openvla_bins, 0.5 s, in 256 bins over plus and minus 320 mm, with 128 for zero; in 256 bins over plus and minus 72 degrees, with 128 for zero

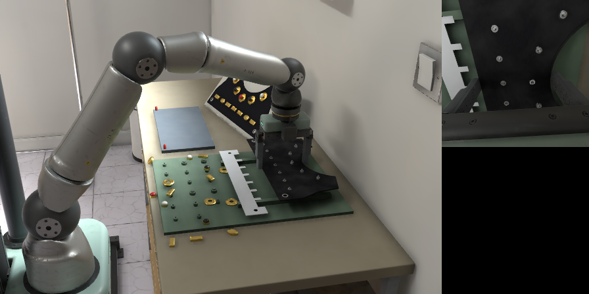R 152 35 1278, 0 89 46, 98 -8 17, 106. Camera 671, 0 -89 -45

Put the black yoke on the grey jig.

101 99 142 128 128 128 234
